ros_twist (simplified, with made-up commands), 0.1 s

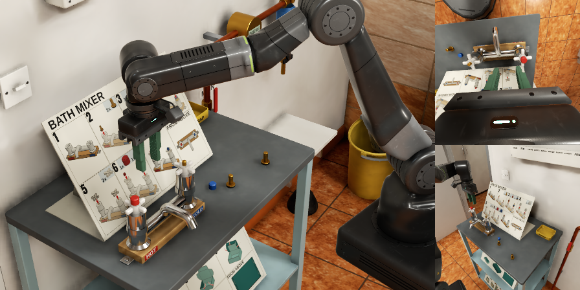R 439 449 220, 0 -1 -100, -18 98 -1, 36. Base. Camera -501 1161 1046, 59 -58 -56, -70 -72 0

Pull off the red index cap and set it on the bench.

twist: {linear: {x: -0.026, y: 0.131, z: -0.082}, angular: {x: 0.00, y: 0.00, z: 0.00}}
gripper: {position: 0.036}
cmd_vel: {linear: {x: 0.000, y: 0.000}, angular: {z: 0.00}}
